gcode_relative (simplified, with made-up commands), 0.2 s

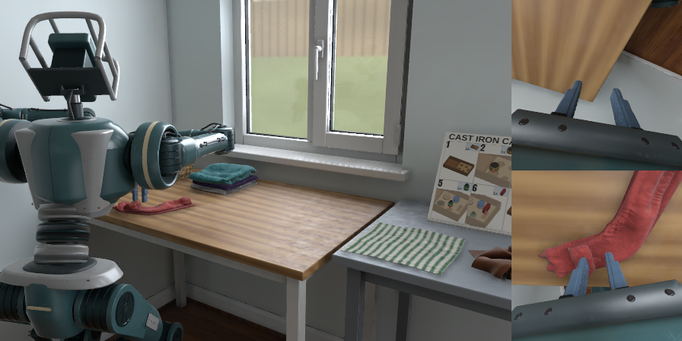R 374 1 811, 0 3 -100, -19 -98 -3, 28. L 431 254 885, 8 26 -96, -96 27 -1, 47. Base. Camera -1077 -688 1291, 95 18 -24, 18 -98 -1

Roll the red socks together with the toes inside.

T1 G91 G1 X-0.9 Y1.6 Z11.0 A-1.2 B0.2 C-0.1 S31.8
